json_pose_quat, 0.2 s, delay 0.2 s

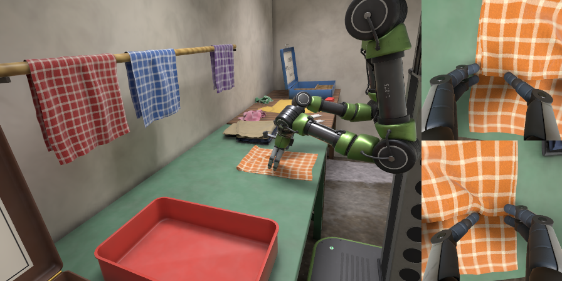R 387 -89 37, 30 -6 -95, 0 -100 6, 43, tips 0 -31 146, 12 29 147, -12 29 146. L 387 90 37, 30 8 -95, 4 -100 -7, 43, tips 0 31 145, 12 -29 147, -12 -30 147. Base. Camera 127 1087 521, 46 -82 -33, -89 -46 -10
{"right": {"position": [0.387, -0.089, 0.037], "rotation": [0.032, 0.988, 0.003, 0.149], "gripper": 0.043, "thumb": [0.000, -0.031, 0.146], "index": [0.012, 0.029, 0.147], "middle": [-0.012, 0.029, 0.146]}, "left": {"position": [0.387, 0.090, 0.037], "rotation": [0.036, -0.988, -0.012, -0.151], "gripper": 0.043, "thumb": [0.000, 0.031, 0.145], "index": [0.012, -0.029, 0.147], "middle": [-0.012, -0.030, 0.147]}, "base": [0.000, 0.000, 0.000]}

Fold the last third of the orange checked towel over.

{"right": {"position": [0.368, -0.090, 0.060], "rotation": [0.030, 0.981, 0.002, 0.191], "thumb": [0.000, -0.031, 0.145], "index": [0.012, 0.030, 0.147], "middle": [-0.012, 0.030, 0.147]}, "left": {"position": [0.368, 0.093, 0.060], "rotation": [0.036, -0.981, -0.014, -0.193], "index": [0.012, -0.030, 0.147]}}
